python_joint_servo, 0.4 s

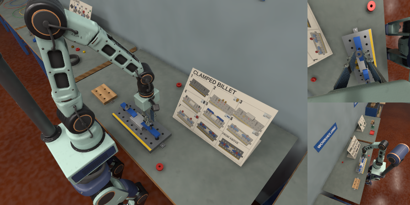R joints -2 4 -22 141 3 36 -114, 300 -97 135, 1 1 -100, -100 -1 -1, 26. Torso joints 407. Base. Camera -43 -572 869, 43 54 -73, 73 -68 -7
arm.servo_j([-0.028, 0.063, -0.390, 2.462, 0.058, 0.621, -1.985])
arm.gripper.move(0.026)
torso.move(0.407)
base.move(0.000, 0.000, 0.000)

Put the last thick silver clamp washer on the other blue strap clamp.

arm.servo_j([-0.020, 0.087, -0.392, 2.477, 0.069, 0.590, -1.999])
arm.gripper.move(0.000)
